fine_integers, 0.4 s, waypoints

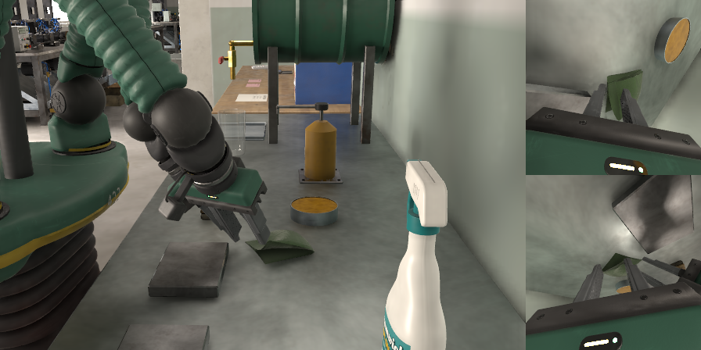R 471 -91 92, 20 55 -81, -94 34 0, 41. L 436 36 41, 60 14 -79, 74 27 61, 30. Base. Camera 605 -837 431, -14 94 -31, 99 14 -1
47084,-9078,9171,-14863,21131,4811,4084,43592,3640,4136,15266,21334,6808,2980,0,0,0

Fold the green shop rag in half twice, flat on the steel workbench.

47065,-9079,9178,-14847,21140,4802,4084,41346,5122,7353,16074,22650,4305,4993,-6,-6,-1
